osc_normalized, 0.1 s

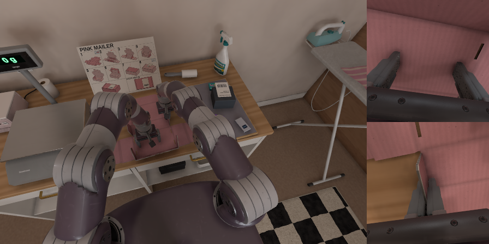R 619 -90 843, 2 0 -100, -4 100 0, 6. L 491 36 835, 0 0 -100, -3 100 0, 93. Base. Camera 40 -19 1675, 52 -15 -84, -27 -96 1

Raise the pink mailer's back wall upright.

[-0.024, 0.002, 0.023, -0.001, 0.015, 0.000, 0.88, 0.000, 0.000, 0.000, 0.000, 0.000, 0.000, -1.00, 0.000, 0.000, 0.000]
